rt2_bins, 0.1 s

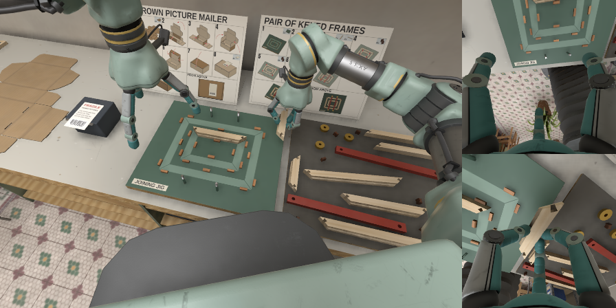R 521 -258 108, 0 0 -100, -42 -91 0, 16, tips 0 -24 146, 10 7 144, -10 7 144. L 444 86 279, 0 0 -100, 0 -100 0, 142, tips 0 82 147, 71 -41 147, -71 -41 147. Base. Head -10 55. Camera 98 -13 604, 56 -9 -83, -17 -99 0

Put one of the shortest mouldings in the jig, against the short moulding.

0 124 145 128 128 128 128 255 128 128 128 128 128 128 129 127 128 128 128 128 128 128 128 0 128 128 128 128 128 128 128 128 128 128 128 128 128 128
